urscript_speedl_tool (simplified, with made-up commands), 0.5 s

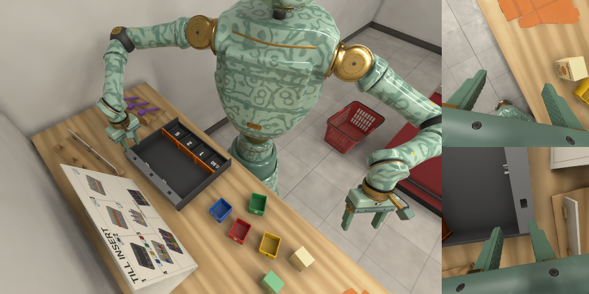R -334 758 592, 3 100 -1, -65 2 -76, 36. L 411 682 253, 2 94 -34, -100 -1 -7, 80. Base. Camera 857, 1 79 61, 100 -2 0

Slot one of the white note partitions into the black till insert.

right: speedl(in_tool([-0.152, 0.168, -0.005, 0.01, 0.44, -0.07]), a=5)
right: rq_move(171)
left: speedl(in_tool([0.000, 0.000, 0.000, 0.00, 0.00, 0.00]), a=5)
left: rq_move(70)
set_base([0.000, 0.000, 0.000])
